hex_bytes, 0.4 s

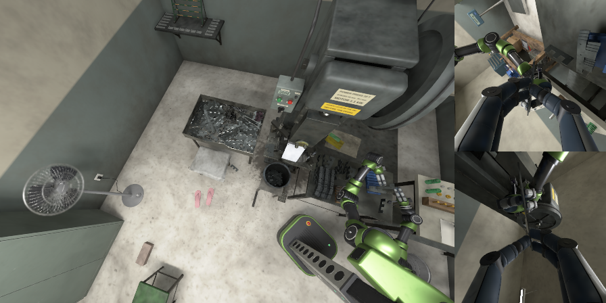R 1134 1234 109, -53 -50 69, -40 -57 -72, 0, tips 0 -6 144, 12 6 146, -12 7 146. L 1062 1251 151, 31 36 -88, 56 68 47, 0, tips 0 6 144, 12 -7 146, -12 -6 146. Base. Camera 2167, -8 94 33, 100 9 0

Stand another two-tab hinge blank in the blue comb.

7EE810806800800800FFF8006D68AA8009258A78009198A67F87F67FE800800800FFF800800800800800800800800800800800800
